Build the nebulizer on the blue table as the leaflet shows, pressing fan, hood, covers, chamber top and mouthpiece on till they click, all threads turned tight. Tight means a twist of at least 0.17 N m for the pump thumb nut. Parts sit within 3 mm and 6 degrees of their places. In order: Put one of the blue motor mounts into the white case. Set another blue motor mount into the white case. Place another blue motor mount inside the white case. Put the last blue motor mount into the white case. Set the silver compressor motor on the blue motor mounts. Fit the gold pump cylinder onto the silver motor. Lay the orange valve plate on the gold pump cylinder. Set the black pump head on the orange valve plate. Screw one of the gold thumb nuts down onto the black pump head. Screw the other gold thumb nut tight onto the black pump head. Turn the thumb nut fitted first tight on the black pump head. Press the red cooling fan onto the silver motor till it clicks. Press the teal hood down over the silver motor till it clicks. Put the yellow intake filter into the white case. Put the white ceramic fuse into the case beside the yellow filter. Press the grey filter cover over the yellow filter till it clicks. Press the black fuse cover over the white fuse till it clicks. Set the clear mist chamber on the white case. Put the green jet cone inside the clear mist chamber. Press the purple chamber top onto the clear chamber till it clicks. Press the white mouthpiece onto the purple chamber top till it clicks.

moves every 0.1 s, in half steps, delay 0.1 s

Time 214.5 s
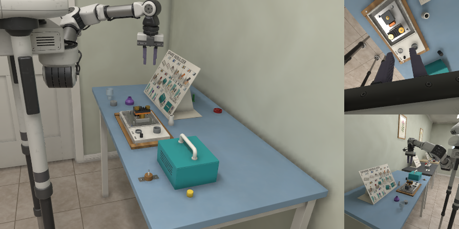C524 R482583574500600500600500506030e397545592

hold
R500500500
hold
hold
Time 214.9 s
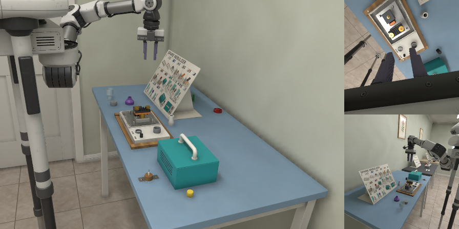C524 R482581574500600500600500506030e397544592

hold
B503501500
B509505500
B519511500
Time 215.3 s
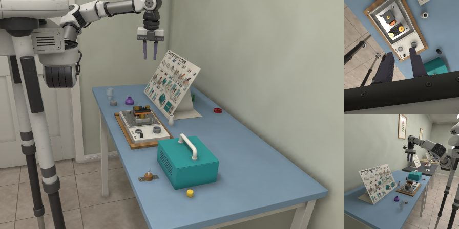C524 R483580575500600500600500506030e398544594

B530518500
B539523500
B547528500
B552531500
